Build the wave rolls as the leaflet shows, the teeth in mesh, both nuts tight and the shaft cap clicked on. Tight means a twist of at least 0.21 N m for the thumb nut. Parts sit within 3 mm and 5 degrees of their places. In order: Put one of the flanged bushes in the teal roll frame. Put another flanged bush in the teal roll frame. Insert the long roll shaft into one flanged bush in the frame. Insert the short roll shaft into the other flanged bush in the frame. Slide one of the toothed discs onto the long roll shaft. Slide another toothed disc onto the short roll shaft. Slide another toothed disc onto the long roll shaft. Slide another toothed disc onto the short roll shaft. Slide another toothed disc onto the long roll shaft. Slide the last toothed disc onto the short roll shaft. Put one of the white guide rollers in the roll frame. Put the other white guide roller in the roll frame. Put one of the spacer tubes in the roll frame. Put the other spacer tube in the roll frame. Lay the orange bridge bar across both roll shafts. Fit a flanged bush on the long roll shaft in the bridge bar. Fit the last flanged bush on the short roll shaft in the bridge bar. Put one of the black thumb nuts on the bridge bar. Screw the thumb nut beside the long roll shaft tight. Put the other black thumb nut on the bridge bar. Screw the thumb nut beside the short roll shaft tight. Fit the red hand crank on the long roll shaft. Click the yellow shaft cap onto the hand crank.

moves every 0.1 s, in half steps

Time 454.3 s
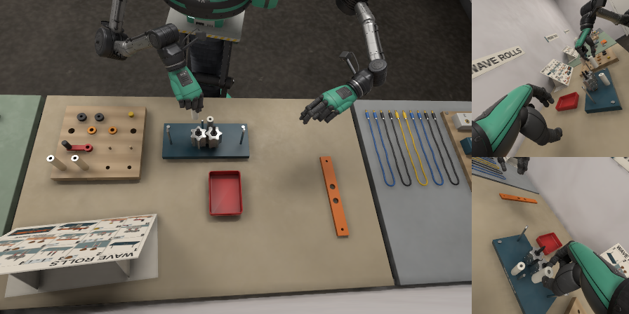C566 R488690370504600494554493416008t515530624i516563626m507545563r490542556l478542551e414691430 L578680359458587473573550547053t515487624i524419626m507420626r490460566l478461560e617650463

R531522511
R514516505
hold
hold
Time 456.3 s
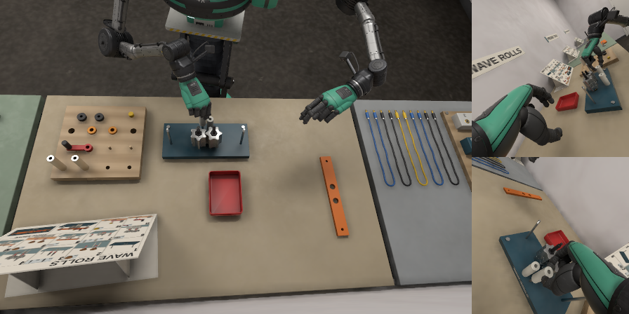C566 R492704372503600493554492416009t516530624i516562625m507545563r490543556l478542551e413695436 L578680359458587473573550547053t515487624i524419626m507420626r490460566l478461560e617650463

R498542500
R500530500
R500516500
hold
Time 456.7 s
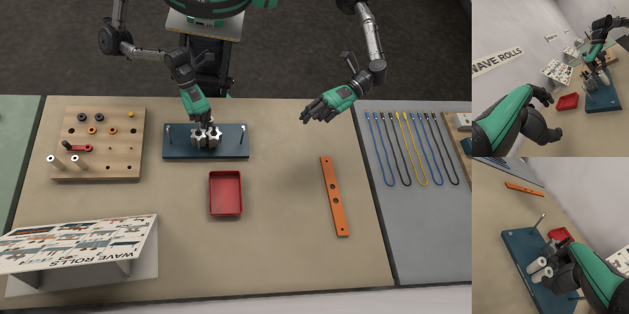C566 R492711372503600493554492416009t516530624i516562625m507545563r490543556l478542551e412697440 L578680359458587473573550547053t515487624i524419626m507420626r490460566l478461560e617650463

hold
hold
R500500500t501509498i501491498
Rt499500500i500499500
Rt500499500i500501500
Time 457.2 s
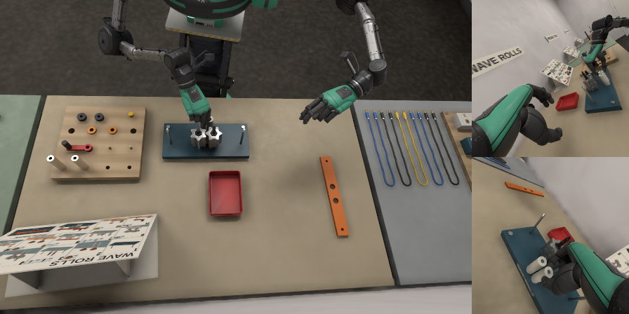C566 R492711372503600493554492416010t516529625i516563626m507545563r490543556l478542551e412697440 L578680359458587473573550547053t515487624i524419626m507420626r490460566l478461560e617650463

R500500500t500499500i500501500
Rt500498500i500502500
R500498500t500498500i500503500
R500484500t500496500i500504500
R500466500t500497500m500499503r500499502l500499502
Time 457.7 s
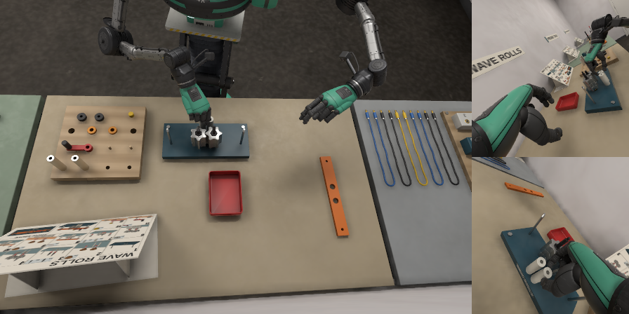C566 R492709372503600493554492416016t516525625i516568626m507545563r490543556l478542551e412696439 L578680359458587473573550547053t515487624i524419626m507420626r490460566l478461560e617650463

R500448500m500499507r500497504l500499503
R500436500i499501500m500499509r500498506l501497504
R500432502r500499503l501499505
R500434500t499500500m500500502r500500502
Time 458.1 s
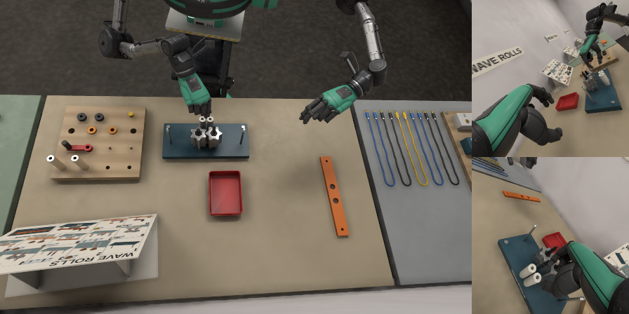C566 R492697372503600493554492416017t516524625i515569626m507543572r490540562l479539556e415694434 L578680359458587473573550547053t515487624i524419626m507420626r490460566l478461560e617650463

R500446500m500500502r500500502l500500503
R500460500m500500502
R500478502r500500502l500500502
Rr500500502
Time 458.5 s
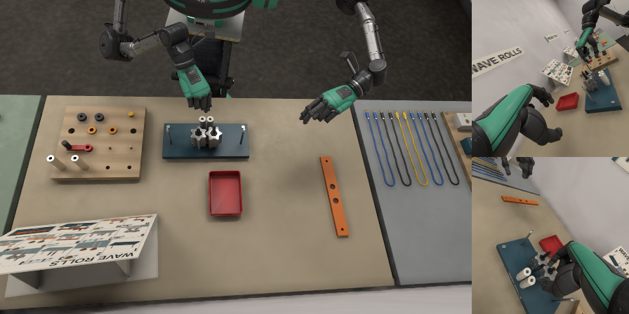C566 R492689372503600493554492416017t515524625i515569626m507543573r490540564l478539559e417692429 L578680359458587473573550547053t515487624i524419626m507420626r490460566l478461560e617650463

Rr500500502
Rm499500501r500500502
hold
Rt500497501i500505501m499500505
Rt500486502i500517502m499505523
Rt500473500i503527500m499527543
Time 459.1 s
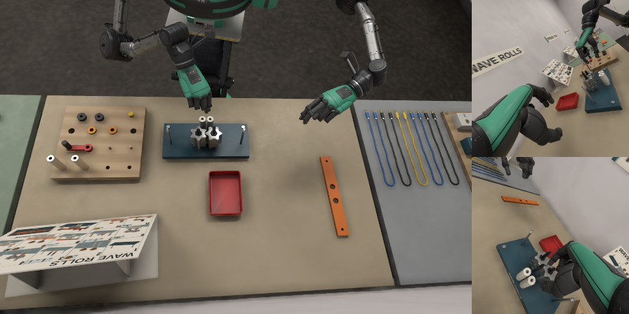C566 R492689372503600493554492416025t515520626i515576627m506543582r490540566l478539559e417691429 L578680359458587473573550547053t515487624i524419626m507420626r490460566l478461560e617650463

Rt501470498i506528497m499552544
Rt501477497i505519497m501552527
Rt500487497i506510497m502536508
Ri504504499m502518500
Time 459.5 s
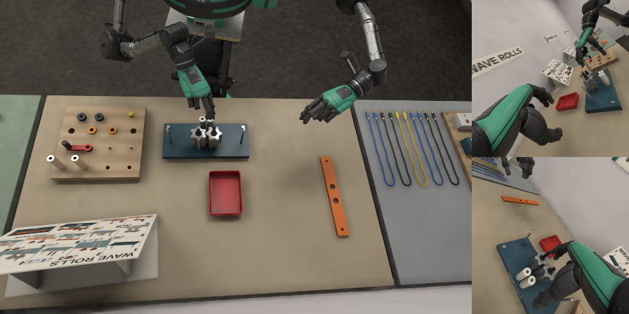C566 R492690372503600493554492416096t515489624i521604625m506598626r490540566l478539559e417691429 L578680359458587473573550547053t515487624i524419626m507420626r490460566l478461560e617650463

hold
hold
hold
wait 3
R486488493t500511502i500491501m500494500
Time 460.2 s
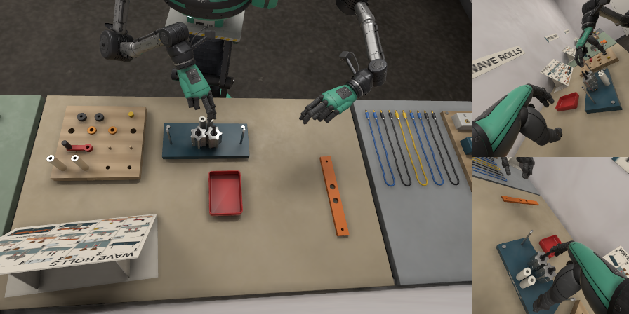C566 R492690372503600493554492416096t515487623i524606624m507606625r490540566l478539559e417691429 L578680359458587473573550547053t515487624i524419626m507420626r490460566l478461560e617650463

R468478485500498500500t500517502i500485501m500489500
R445476476502496500500t500516501i500486501m500488500
R426482467502494501500t500512500i500488500m500488500
R410486460502492501500t500511500i500488500m500488500
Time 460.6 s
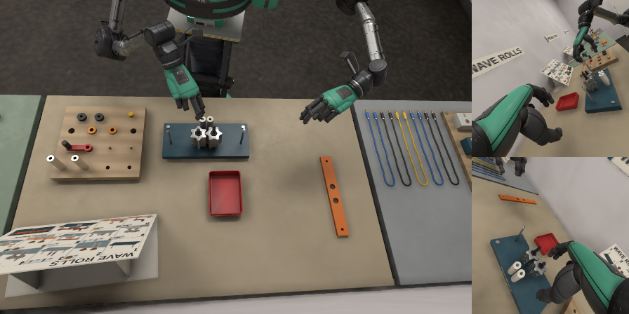C566 R482686367503600494556493417071t515505624i524589626m507593625r490540566l478539559e411689429 L578680359458587473573550547053t515487624i524419626m507420626r490460566l478461560e617650463

R401492456502492501500t500513500i500489500m500488500
R398496455502492501500t500513500i500488500m500488500
R398498455502492501500i500495500m500488500
R398500455502492501500t500502500i500495500m500495500
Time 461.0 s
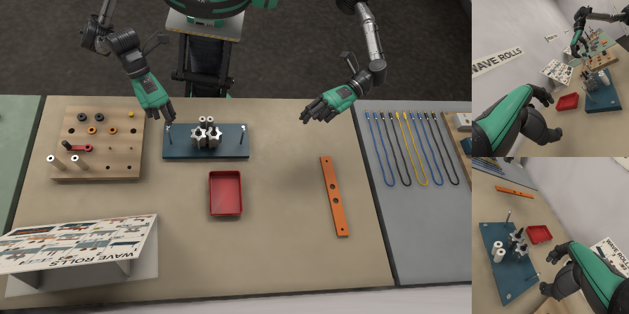C566 R461685358502600496561495421042t515520625i524575626m507577625r490540566l478539559e401685431 L578680359458587473573550547053t515487624i524419626m507420626r490460566l478461560e617650463

R400502454502492501500t500502500i500497500m500495500
R400506454502494501500t500502500i500496500m500499500
R398506453500494502500t500501500i500498500m500498500
R398508453500492502500t500504499i500497499m500497499
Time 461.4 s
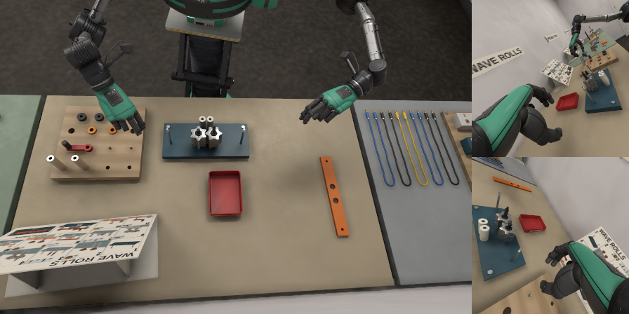C566 R440686349502600498565497424037t515521625i524572625m507574625r490540566l478539559e395681432 L578680359458587473573550547053t515487624i524419626m507420626r490460566l478461560e617650463

R398510455500492502500t500500499i500501500m500499500
R398512455502492501500t500499500i500501500
R401516456502492501500
R401518456500492502500
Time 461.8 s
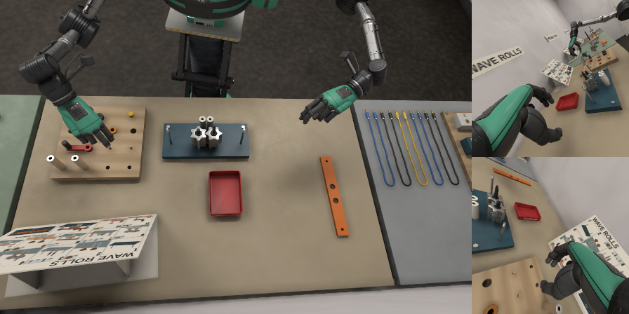C566 R419688339501600499570499428036t515521624i524572625m507572625r490540566l478539559e391675429 L578680359458587473573550547053t515487624i524419626m507420626r490460566l478461560e617650463

R403522458500494502500
R414526461500494502500
R430528468
R454528478499498502500
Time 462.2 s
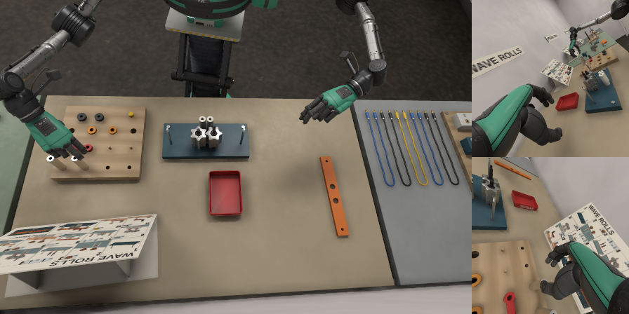C566 R401694331501600500573500432037t515521624i524572625m507572625r490540566l478539559e391668424 L578680359458587473573550547053t515487624i524419626m507420626r490460566l478461560e617650463

R472526488499498502500
R488518495
hold
hold
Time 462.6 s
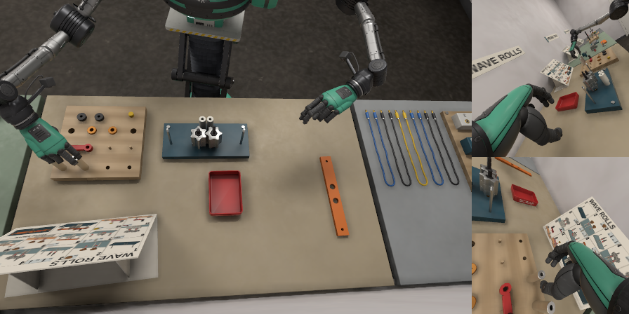C566 R397698330500600500574500432037t515521624i524572625m507572625r490540566l478539559e392667423 L578680359458587473573550547053t515487624i524419626m507420626r490460566l478461560e617650463

hold
hold
R500512500
R500524498
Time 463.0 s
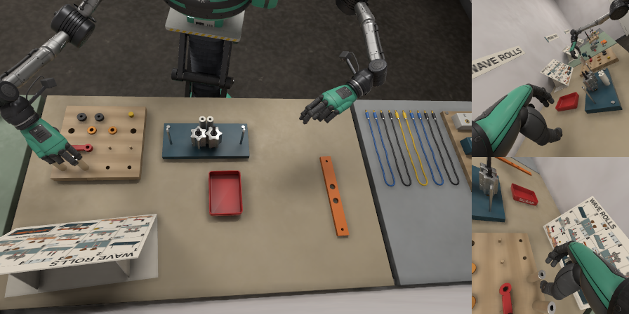C566 R397699330500600500574500432037t515521624i524572625m507572625r490540566l478539559e392667423 L578680359458587473573550547053t515487624i524419626m507420626r490460566l478461560e617650463

R501534498
R500536498
R500532500
R500522500
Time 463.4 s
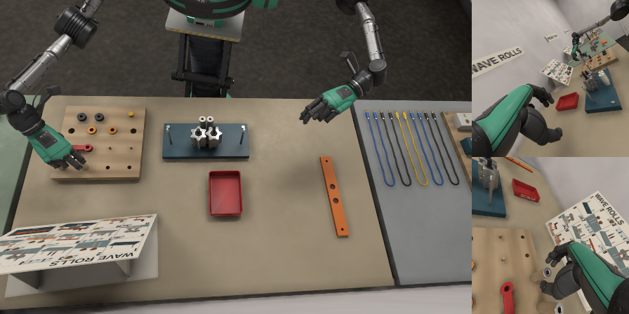C566 R397706329500600500574500432037t515521624i524572625m507572625r490540566l478539559e393669423 L578680359458587473573550547053t515487624i524419626m507420626r490460566l478461560e617650463

R500512500
hold
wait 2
R500500500t500505500i500495500m500495500
hold
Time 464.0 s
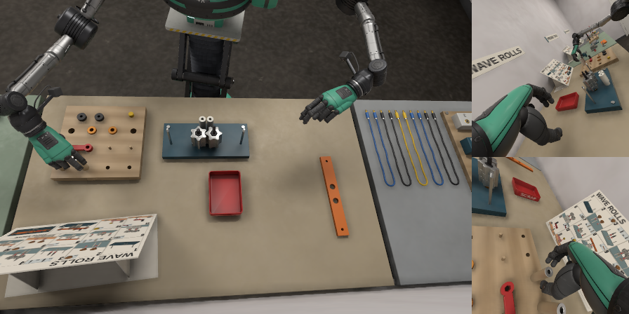C566 R397707329500600500574500432035t515522624i524571625m507572625r490540566l478539559e393670423 L578680359458587473573550547053t515487624i524419626m507420626r490460566l478461560e617650463

R500502502t500505500i500495500m500495500
Rt500504500i500495500m500495500
Rt500504500i500495500m500495500
Rt500504500i500495500m500495500
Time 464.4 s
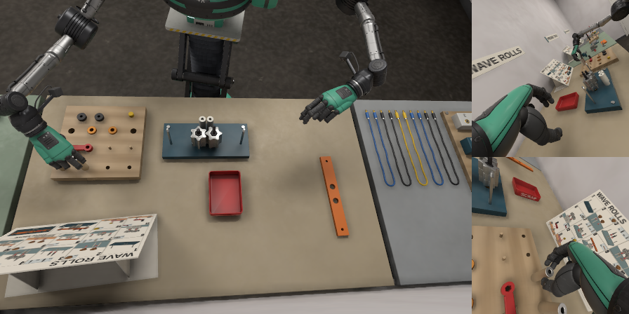C566 R397708329500600500574500432022t515528624i524564625m507564625r490540566l478539559e393670424 L578680359458587473573550547053t515487624i524419626m507420626r490460566l478461560e617650463

Rt500504500i500495500m500495500
Rt500504500i500495500m500495500
Rt500499500i500495500m499500500
Rt500503499i499499499m500498499
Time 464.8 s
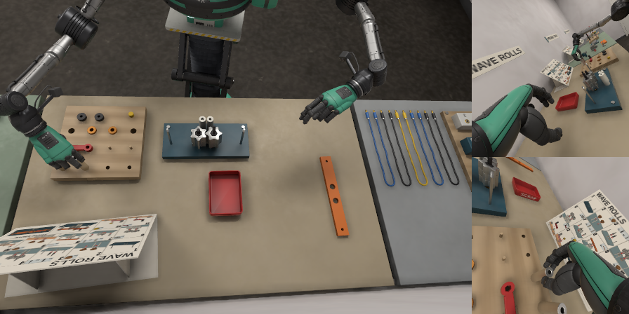C566 R397707329500600500574500432017t515529625i524560626m507561626r490540566l478539559e393670423 L578680359458587473573550547053t515487624i524419626m507420626r490460566l478461560e617650463

Rt501510497i499497499m500496498r500500499l501500499
Rt502517495i499495498m500492497r500500497l501500497
Rt501515496i499494498m499493497
R500498500r500500497
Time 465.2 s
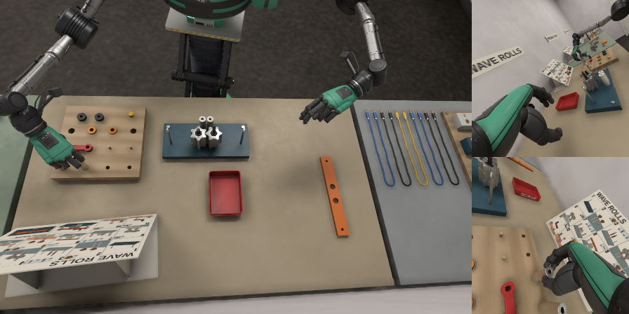C566 R397708329500600500574500432014t515531624i524560625m506561625r490540564l479540557e393670424 L578680359458587473573550547053t515487624i524419626m507420626r490460566l478461560e617650463

Ri498493498m499493497r500500497l500500498
Rl500500498
R500496500t502514496m500492497r500500497l500500498
R500478500i499492497r500500497l500501498
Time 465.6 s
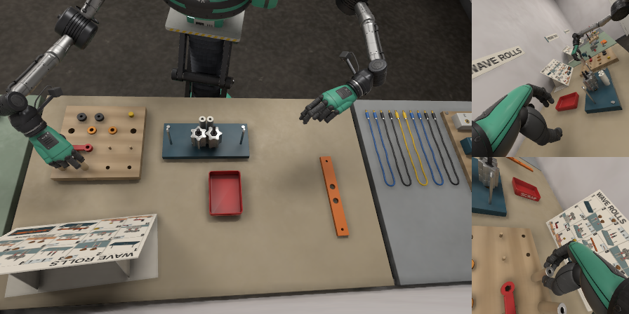C566 R397707329500600500574500432014t515531624i523560626m506560625r490540561l479540555e393670423 L578680359458587473573550547053t515487624i524419626m507420626r490460566l478461560e617650463

R502456501t502515496l500501498
R514432505t501515495r500501497l500501498
R532418506t502517494l500501498
R561422514500498500500t502518494i498492497m500491496
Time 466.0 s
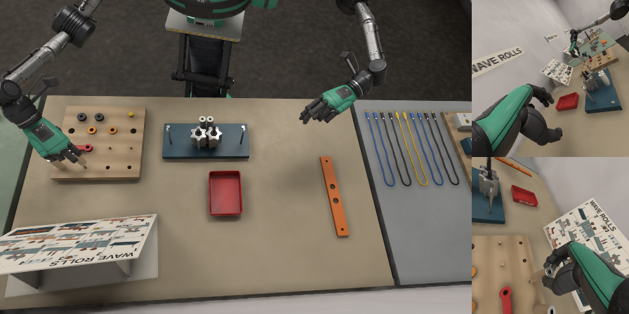C566 R400695330500600500573500432013t515532624i524559625m506560625r490541557l478541552e392668423 L578680359458587473573550547053t515487624i524419626m507420626r490460566l478461560e617650463

R587436520502496500500i498491497r499501499l500501499
R602450522502496500500
R607458523r499502499
R609464525500496500500
